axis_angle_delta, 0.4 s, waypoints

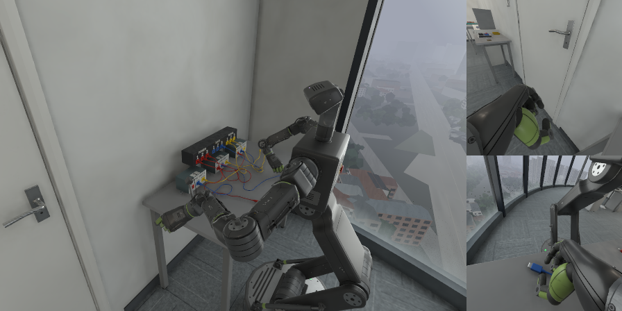R 298 -436 781, -23 -33 -91, -81 58 0, 12, tips 18 28 106, 18 66 107, 7 43 74, -10 40 66, -21 39 59. L 477 427 911, 60 -22 -77, -34 -94 0, 12, tips 17 -28 106, 18 -66 108, 7 -44 74, -10 -41 66, -21 -39 60. Base. Camera -107 946 1609, 44 -77 -46, -86 -51 5

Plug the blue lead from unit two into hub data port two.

right position: -2.1 -0.7 -2.7; gripper: 1.4; thumb: 0.0 -0.2 0.0; index: -0.1 0.2 0.0; middle: 0.0 0.0 0.0; little: 0.0 0.0 0.0
left position: 0.0 0.0 0.0; thumb: 0.0 0.0 0.0; middle: 0.0 0.0 0.0; ring: 0.0 0.0 0.0; little: 0.0 0.0 0.0
